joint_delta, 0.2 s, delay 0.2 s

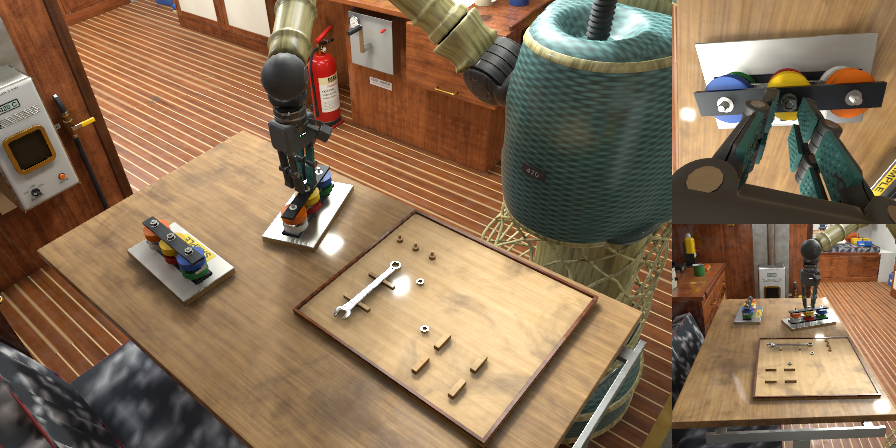R joints 153 44 30 118 -56 -69 126, 618 -280 945, 0 -1 -100, 99 15 0, 22. Torso joints 455. Camera 1128 587 1653, -43 -63 -64, -78 62 -9

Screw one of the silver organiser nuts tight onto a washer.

R434543594494455442029500 T501
